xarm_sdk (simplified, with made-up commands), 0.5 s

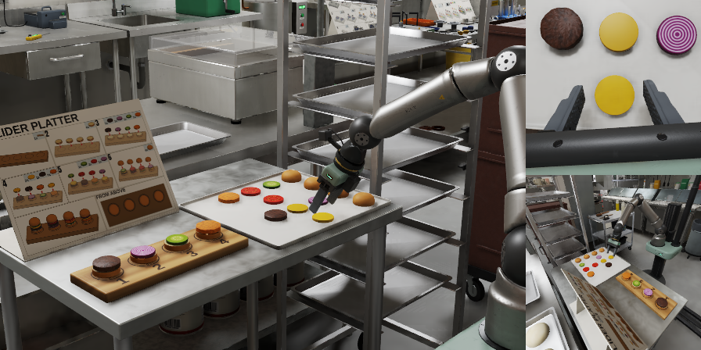R 628 -98 46, 49 7 -87, 14 -99 0, 66. Camera -555 1243 725, 68 -66 -32, -69 -72 0
arm.set_servo_cartesian([627.5, -97.5, 45.9, 179.7, -29.4, 8.3])
arm.set_gripper_position(511)

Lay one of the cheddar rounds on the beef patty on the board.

arm.set_servo_cartesian([627.9, -97.6, 19.6, 179.8, -29.4, 8.2])
